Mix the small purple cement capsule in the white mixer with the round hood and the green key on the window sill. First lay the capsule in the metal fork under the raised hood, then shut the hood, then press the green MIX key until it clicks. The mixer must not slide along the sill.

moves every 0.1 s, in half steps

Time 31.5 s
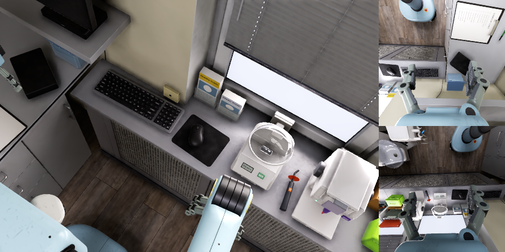C564 R533725293500600500415500552104e498676223 L373760409500600499415500553104e322673356

R500500500500500500460
R510504499504494498460 L498510503504502493500
R527510498512482493460 L493526507509502482500
R542518501519470489460 L496540510514504471500
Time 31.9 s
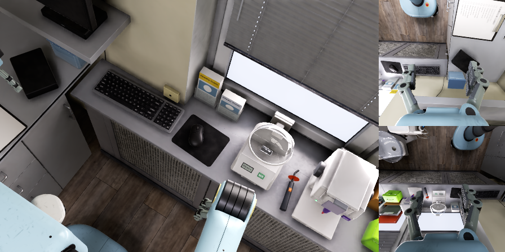C564 R537726293502600505411500545074e500679220 L373763410508600503416505554104e315678358

R551524502524462485460 L508548510520508465500
R557528511527456479460 L522552510523510465500
R562528518527454477467 L533550512523508467500
R559526526526454474500 L540548516523506472500
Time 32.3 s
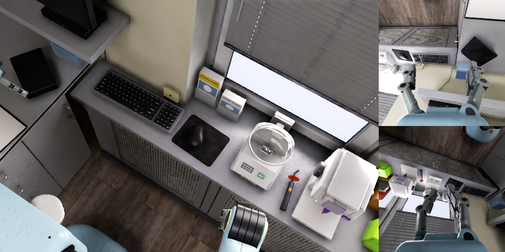C564 R549732296511596526402507516020e512696211 L377774413533593517422517561104e290711365

R555524533524454473500 L545548519524504477500
R546520532522460474500 L541544517522500483500e499694542
R538516529516468475500 L538534515519498489500e522698536
R529512528514472478500 L535528515516496489500
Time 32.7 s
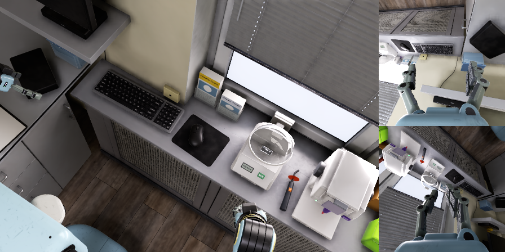C564 R558736302518588543403524491019e523716209 L386781416544585529425517564104e288751374

R530512531512472477500 L535530515515494491500
R540514542516466472500 L545538515518492490500
R544516550515464469500e546608546 L552538515518490490500
R537512550511470471500e551626576 L545532512514490493500
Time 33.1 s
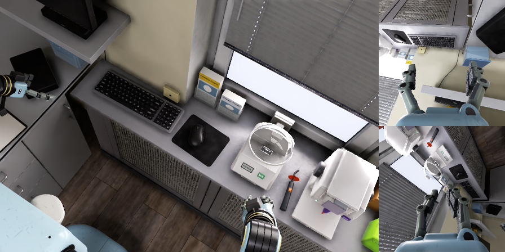C564 R566738311522579557414543473019e532736215 L396789419548577542423515561104e301782376

R526506545508478477500 L533524507510490495500
R520504543507482478500 L527522506508490495500
R522504543505480477500 L527522506508490495500
R531504563505474470500 L536528507506486494500
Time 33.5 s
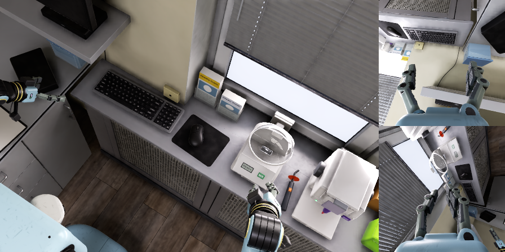C564 R570739320525573564428558463019e539753229 L402793421548573549419515557104e317802372

R539504587504470464500 L548534510506480494500
R538504607499470461500 L556538509502474497500
R530500612496472462500 L555538507497472498500
R519496612492474464500 L552532497493474500500
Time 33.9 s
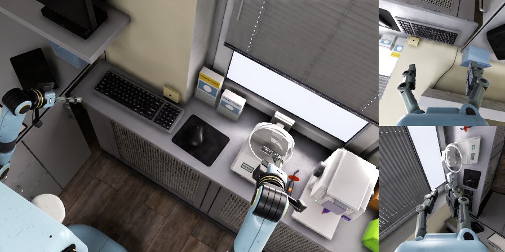C564 R578739342529566569455573449019e541767260 L413801423541571557411518542104e351822358

R511492609487476468500 L544526490492478502500
R503490611482478469500 L528514489493488503500
R497490612480480468500
R490488612477480469500
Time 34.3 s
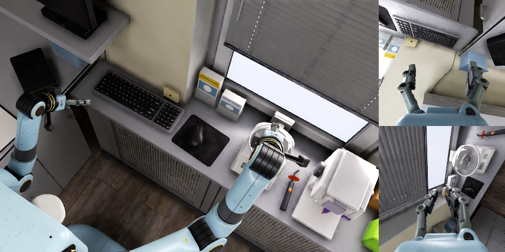C564 R579737364532568565480572434019e533766292 L418803421535574557408518534104e371824348

R485488609476480468500
R484490606470480465500
R482492602467480462500
R477492599464480460500
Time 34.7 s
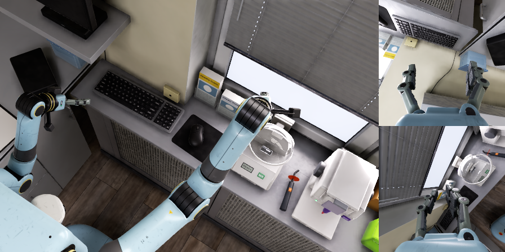C564 R576735386540573555507557418019e521756314 L418803421535574557408518534104e372824348

R475492591463480457500
R474492581464480456500
R474490574466480457500
R471488567466480457500
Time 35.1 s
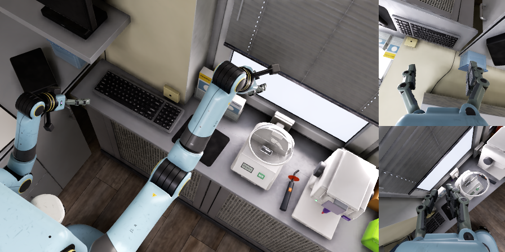C564 R571733403555572543533528410019e507746327 L417803421536574557408518534104e371824348

R470486559468482458500
R472486548473484464500
R479488536479486473500
R491494518489492484500
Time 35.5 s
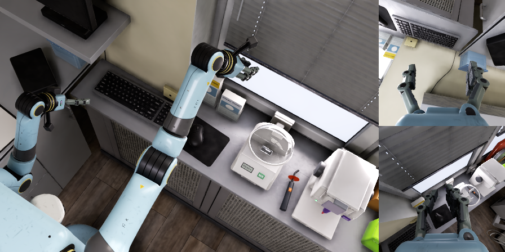C564 R565730413567565536546502411019e498739333 L417803421536574557408518534104e371824348

R497498505
hold
hold
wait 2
R501502498 L501502498
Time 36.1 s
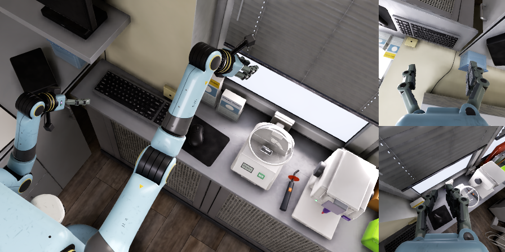C564 R565730413568564536546501411019e497739333 L417803421536574557408518534104e371824348

R501506498e500506500 L501506498e504506498
R501512498e500512500 L498512499e504514498
R500520500e500520500 L498518499e502522501
R500526500e499528502 L500526500e502528501
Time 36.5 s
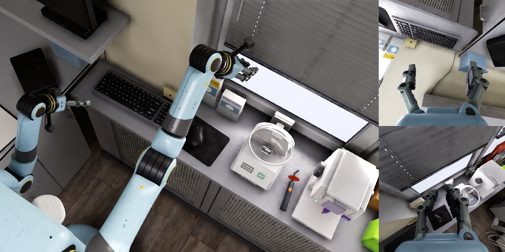C564 R565733413568564536546502411019e497742333 L417806421535574557408518534104e372827348

R498532499e501536503 L500532500e503534499
R498538499e501542503 L500538500e501540498
R500546500e501548503 L498544499e499544497
R500552500e501554503 L498552499e497548493
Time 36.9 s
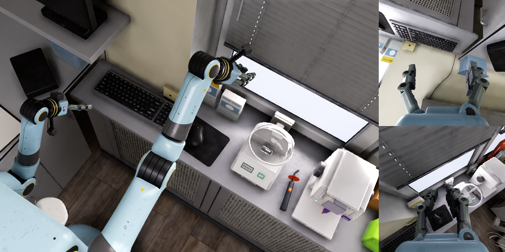C564 R565741413567564536546502411019e497751334 L418814421536574557408518534104e371834348

R500552500e501556503 L500552500e499548494
R498548499e501552503 L500548500e501546498
R499544497e501550503 L498544499e501546498
R501542498e502546504 L498542499e503544499
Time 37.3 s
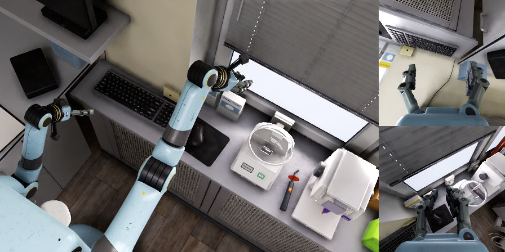C564 R565752413567564536546502411019e498762335 L418824421536574557408518534104e371844347

R501542498e502544504 L498542499e503544499
R500542500e502546504 L501544498e503544499
R498540499e502546504 L500542500e503544502
R498542499e501546506 L500542500e503544502
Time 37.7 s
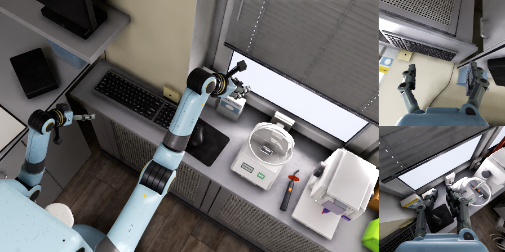C564 R565761413567564536546502411019e498772335 L418834421536574557408518534104e371853347

R500542500e502546504 L498540499e503544502
R500544500e502548504 L498544499e502544501
R500542500e501548506 L500542500e503544502
R498542499e501546506 L500542500e503544502
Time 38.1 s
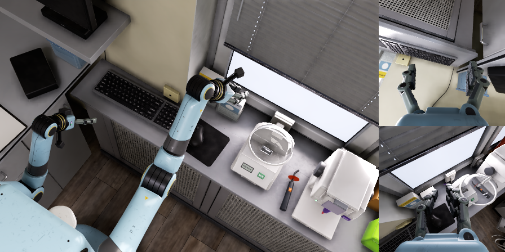C564 R565770413567564536546502411019e498783336 L418843421535574557408518534104e371863348

R498540499e501546506 L498540499e505544503
R501544498e503550507 L498544499e503546502
R500544500e503550507 L500544500e503546502
R500548500497500501500e503552507 L500548500e503546499
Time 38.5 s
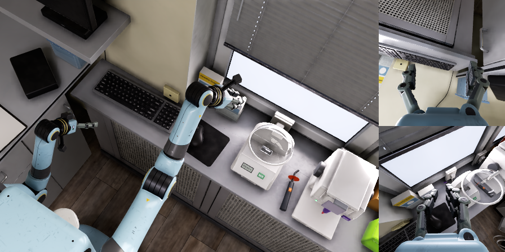C564 R565779413567564536546502411019e499793337 L418852421535574557408518534104e372872348

R500544500e503550507 L500544500e503546502
R500546500500500500500e503554507 L498546499e503548502
R500544500e503554507 L498544499500500500500e504546505
R498548499e503556507 L498546499e503548502
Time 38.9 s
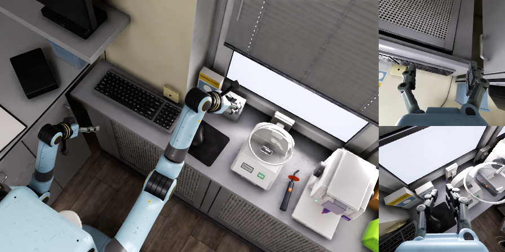C564 R566789413567565536546501411019e500804339 L417861421535574557408518534104e372882348

R498542499e503552507 L500542500e504546505
R500544500e505554508 L500544500e503546502
R500542500e505550508 L500542500e504546505
R500546500e505552508 L500544500e505546503
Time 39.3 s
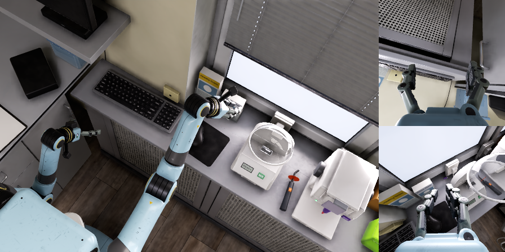C564 R565798413567565536546501411019e500816340 L418871421535574557408518534104e372892349

R500544500e504552509 L500544500e503546502
R500544500e504552509 L499546497e503546502
R498544499e504556509 L499546497e503548502
R498544499e504554509 L498544499e504548505
